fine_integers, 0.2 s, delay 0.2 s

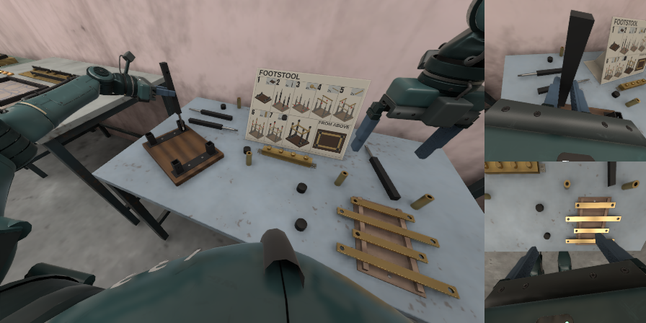R 400 -230 270, 0 0 -100, 0 -100 0, 110. L 688 403 212, 73 -54 -42, -61 -79 -2, 21. Base. Head 10 46. Camera 109 14 483, 68 12 -72, 17 -98 0
39971,-22961,27046,-31415,4,-8,11000,68803,40273,21239,22717,-7877,14627,2069,0,0,0,1754,8019

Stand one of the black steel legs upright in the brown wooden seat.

39954,-22970,26982,-31415,7,-7,11000,68380,39784,23152,22798,-8017,14817,97,0,-3,-1,1746,8021
